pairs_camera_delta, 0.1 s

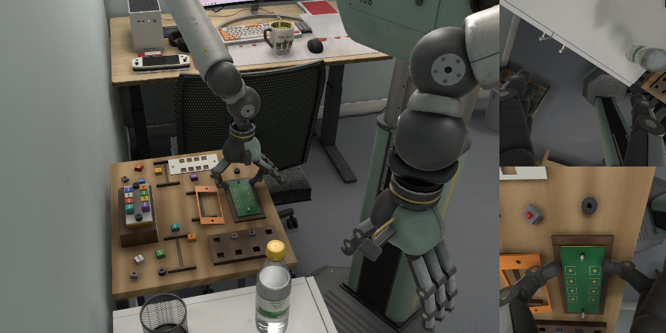R -25 46 1258, -4 81 59, 96 -14 26, 51, tips 0 -38 135, 23 102 129, 0 31 135, -23 102 129. L 196 152 689, -1 80 60, -65 -46 60, 126, tips 0 76 145, 23 -74 147, 0 -74 147, -23 -74 147. Camera 1629, 1 -80 -60

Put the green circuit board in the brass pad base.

R: position x=+2 y=+2 z=+3 rotation rx=-0.1 ry=-0.1 rz=+0.4 grip=+20 thumb thumb_x=+0 thumb_y=+0 thumb_z=+1 index index_x=+0 index_y=+0 index_z=+0 middle middle_x=+0 middle_y=+21 middle_z=+6 ring ring_x=+0 ring_y=+0 ring_z=+0 | L: position x=+0 y=+0 z=+0 rotation rx=+0.0 ry=-0.1 rz=+0.0
